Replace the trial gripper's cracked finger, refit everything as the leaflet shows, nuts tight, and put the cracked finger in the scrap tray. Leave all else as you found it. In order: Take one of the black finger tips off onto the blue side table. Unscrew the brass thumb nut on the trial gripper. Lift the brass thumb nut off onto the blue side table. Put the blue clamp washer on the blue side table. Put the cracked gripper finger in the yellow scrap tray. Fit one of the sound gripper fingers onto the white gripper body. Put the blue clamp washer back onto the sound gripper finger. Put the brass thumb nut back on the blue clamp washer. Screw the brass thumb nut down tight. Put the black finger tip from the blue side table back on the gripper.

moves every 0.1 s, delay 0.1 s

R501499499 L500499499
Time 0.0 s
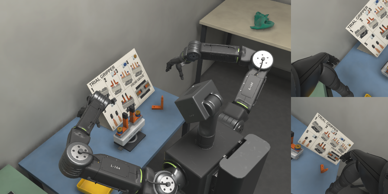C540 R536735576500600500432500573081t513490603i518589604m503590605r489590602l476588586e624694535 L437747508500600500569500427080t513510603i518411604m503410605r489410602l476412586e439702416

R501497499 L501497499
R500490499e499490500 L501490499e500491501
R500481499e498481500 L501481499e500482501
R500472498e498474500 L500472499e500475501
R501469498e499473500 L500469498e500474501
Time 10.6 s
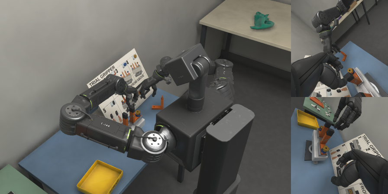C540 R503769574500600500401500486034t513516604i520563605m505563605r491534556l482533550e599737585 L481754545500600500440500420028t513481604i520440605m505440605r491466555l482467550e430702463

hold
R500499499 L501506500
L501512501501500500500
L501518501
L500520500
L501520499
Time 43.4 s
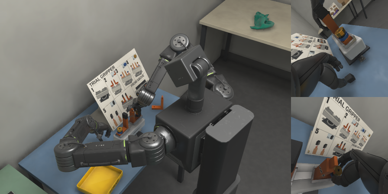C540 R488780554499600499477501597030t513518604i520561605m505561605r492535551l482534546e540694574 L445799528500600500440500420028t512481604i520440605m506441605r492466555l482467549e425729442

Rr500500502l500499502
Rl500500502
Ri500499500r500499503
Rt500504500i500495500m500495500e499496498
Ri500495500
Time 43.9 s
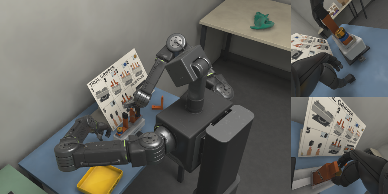C540 R488780555500600500488500599030t513518604i520561605m505561605r492534554l482533550e537692572 L445799528500600500440500420028t512481604i520440605m506441605r492466555l482467549e425729442

R502500500500499500500t500504500e497492494
R502500500500498500500t500506499i500497499m500499499r500500499e497491493
R501500500500484500500t502524492i499489496m500491496r500500498l500500498e505489498
R501499500500462500500t504536483i498483493m499485493r500500497l501500498
R502499501500444500500t504537481i498482493m499484493e539498524
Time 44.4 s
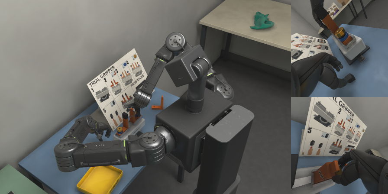C540 R488780554500600500482500598020t513522604i520555605m505556604r492534555l482533549e537688569 L445799528500600501440501420028t512481604i520440605m506441605r492466555l482467549e426728442

R502499501500435500500t505538479i498482493m499483492r500500498l501500498e556515539
R502499501500432500500t504535481i497483493m500485493r500500498e568532545
R502499501500432500500t502529486i497487495m500488495r500500498l500500498e572541542
R502500502500433501500t500522492i498491497m501492497r500500498l500500498e562536529
R503500501499435501500t498514495i500493498m501495498r500500498e540512513
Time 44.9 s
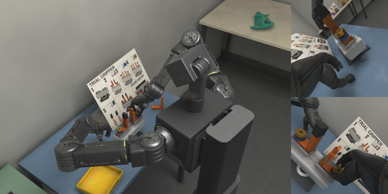C540 R489780554502600500410502544018t515525604i519555604m504555604r492533551l483533546e560695583 L445799528500600501440500420028t512481604i520440605m506441605r492466555l482467549e425729442

R501499501499446502500t497506498i500496499m501498499r500500498l500500498
R500499501499468503500t497503499i499497499m500498499r500500498
Rt499509497i498493498m500493498r500501499l500501499
R500499501500497501500t500521493i498489497m500490497
Rt503533484i498482494m499484493
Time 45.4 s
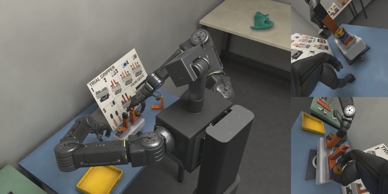C540 R489780554500600500403500477020t513523604i520556604m505557604r492534549l482533544e569695585 L445799528500600501440501420028t512481604i520440605m506441605r492466555l482467549e425729442

Rt505541475i497477490m499479489r499501499l500501499
Rt504539477i497479491m499481490
Rt501523490i497488496m501489495
R500499500500502500500t500501500i497499500m502501501r501499501l500499501e503507503
R501500499500513500500t500498500i498501500m502503501e509522508
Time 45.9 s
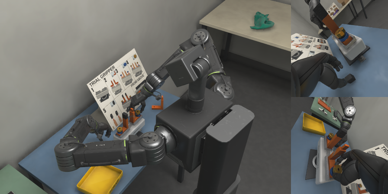C540 R489780554500600500403500477016t514525603i522555604m503553603r491535548l482535543e568695585 L445799529500600500440500420028t512481604i520440605m506441605r492466555l482467549e426729442

R502500499500534499500t500498500i499502500m501504501
R501500500500554500500t500499500i499502500m501504500
R500498500501565501500t500498500i499502500e475528501
R499498500501568502500e457509493
R499498499501568502500e439485480
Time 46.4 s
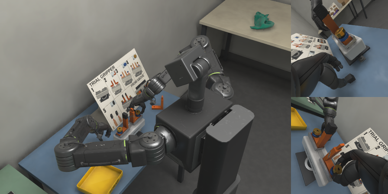C540 R489780554502600499405502530024t513522604i521559605m505559604r493534549l482534544e568706588 L445799528500600500440500420028t512481604i520440605m506441605r492466555l482467549e425729442

R500499498502567501500e430466467
R500498499502567500500t500499500e428455453
R501498500502557500500t501499500e442460453
R501497500502536500500t500499500r500500501l500500501
hold
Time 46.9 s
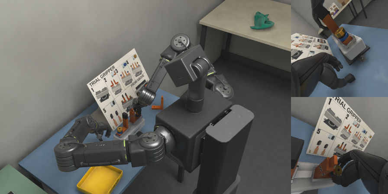C540 R488780554499600499474501596027t513520604i520559605m505559604r493534549l482534544e541694575 L445799528500600500440500420028t512481604i520440605m506441605r492466555l482467549e425728442

Ri500501500m500501501r499500503l500500501
Rt499499501l501499503
Ri500501500m500501501r499500503
Rt499503501i500496501m500497501r500500504l500499504e498498497
Rt500505500m500496500l500500503
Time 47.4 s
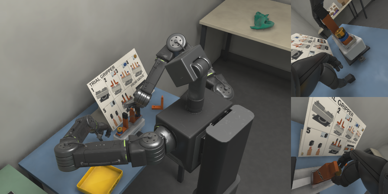C540 R489780554500600500487500599029t513518604i520560605m505560605r492534552l482533547e537692572 L445799528500600500440500420028t512481604i520440605m506441605r492466555l482467549e425729442

Rt500502500i499500500m501500500e497492494
R502500500500499500500t501513497i499495498m500495498r500501500l500501500
R501500501500488500500t502523492i499491496m500491496r500500497l500500498e503489496
R501500501500466500500t503532486i499486495m499486494l501500498
R501499501500447500500t505534484i498484495m499486494l501500498
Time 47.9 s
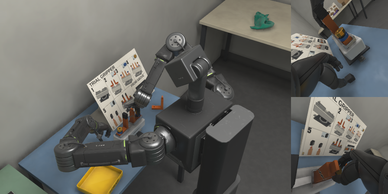C540 R488780554500600500483500599020t512523604i520556605m505555604r492534554l482533549e537689570 L445799528500600501440501420028t512481604i520440605m506441605r492466555l482467549e425729442

R501499501500436500500t505535482i498484494m499486494r500500498l501501498e552510536
R501499501500433500500t505533484i498485495m500488495r500500498e565529545
R501499501500432501500t503528488i498488496m501490496r500500498l500500498e571541543
R501499501500433501500t502521493i499491498m501493498r500500498l500500498e563538531
R502500500500435501500t501514496i499494499m501497499r500500498e546520517
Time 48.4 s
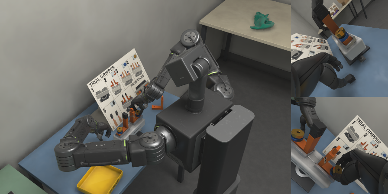C540 R489780554502600499412502548018t513524604i520556605m504554604r492534551l483534546e559694583 L445799529500600501440500420028t512481604i520440605m506441605r492466555l482467549e426728442

R501500500499443501500t500509497i500496499m500498499r500500498l500500498
R500499500499463502500t499505498i500497499m500498499r500501498l500501498
R499499500499482503500t500503499i500497499m500498500l500501499
R500499500500495502500t500510497i499493498m500495499
Rt502523492i498488496m500491497r499501501l500500501
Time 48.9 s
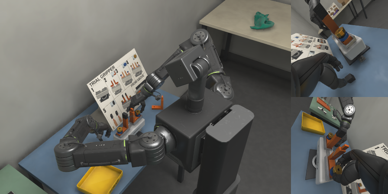C540 R489780554501600500403501477021t513523604i520557605m505556604r492534548l482534543e568695585 L445799528500600501440500420028t512481604i520440605m506441605r492466555l482467549e425729442

Rt503535483i498481493m500485493r499501500
Rt504535482i498481493m499484493
Rt502525490i498486496m499489496l500500499
R501499499500502500500t501507498i498496499m500497499e501505502
R501499499500508500500t500499500i499501500m501501500l501500500e506516506
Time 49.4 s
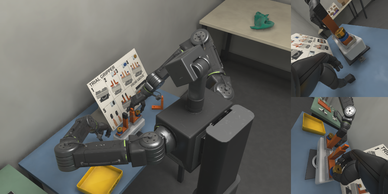C540 R489780555500600500403500476018t513525604i520556605m504555604r491535548l482534544e569695585 L445799528500600500440500420028t512481604i520440605m506441605r492466555l482467549e425729442

R501500499500528499500t501498500i500502500m501502500r500499500l500500501
R501500499500548499500t501498500i500502500m500502500
R500499500500562501500t501498500i500502500m500502500
R500498500501567502500i500502500e464516496
R500498499501568502500e443492483
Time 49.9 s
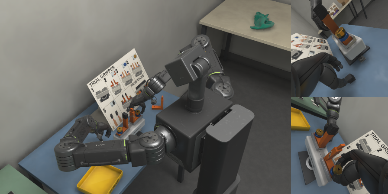C540 R489780554502600499403502524025t513521604i520560605m505558605r491534548l481534544e569706588 L445799528500600500440500420028t512481604i520440605m506441605r492466555l482467549e426728442

R500498498501568501500t500498500m500501500r500500503l501499502e431469470
R500498499502567500500t500498500m500502500l501499503e428456457
R500498500502562500500t500498500l500500503e436457451
R501498500503543500500r500500502l500500502e457469462
hold
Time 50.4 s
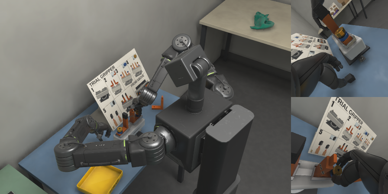C540 R488780554500600498469501595029t513519604i520561605m505560605r491534551l482533547e543695576 L445799528500600500440500420028t512481604i520440605m506441605r492466555l482467549e425729442

Rt500499500r500500502l500500501
Rl500500501
Rr500500502l500500501
Rt500502500i500498500m500498500r500499503l501499502
Rt500504500i500496500m500496500e499498498
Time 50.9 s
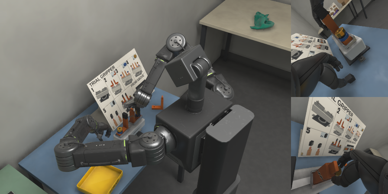C540 R489780555500600500487499599030t513518604i520561605m505561605r491534553l481533549e537691571 L445799528500600500440500420028t512481604i520440605m506441605r492466555l482467549e426728442

Rr500500501e498494496
R501499500499499500500t500503500i500497500m500497500e498492494
R501499500499493500500t500506499e501491496
R501500501500473500500t502525491i499489497m500490496r500500498l500501498
R501500501500453500500t506542477i497479492m499480490l501500498
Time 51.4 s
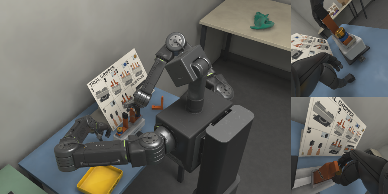C540 R488779554500600500485500599023t513521604i520557605m505557605r491534555l482533550e537689570 L445799528500600501440501420028t512481604i520440605m506441605r492466555l482467549e425728442

R502499500500438500500t507547467i497476488m499477486r500500497l501500498e547505531
R502499500500433500500t506544471i497479490m499479489l501500498e562523542
R502499501500432500500t503541476i499478491m500480490r500500498e571538544
R502499502500433501500t500534482i497482493m501484493r500500498l500500498e569540536
R502499502500435501500t497526488i493492497m501487495r500500498l500500498e553529522
